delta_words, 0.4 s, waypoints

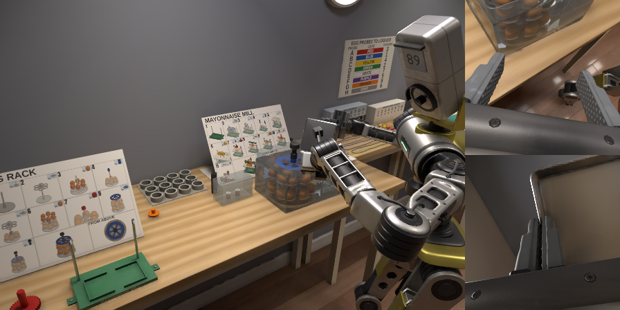R 363 449 1325, -80 -31 -51, -20 94 -26, 2. L 269 495 980, 14 64 75, 98 0 -19, 80. Base. Camera 1617, 0 41 91, 100 0 0

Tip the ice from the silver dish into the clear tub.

R right 0 tipaway 0 close 2 L right 0 B500500500
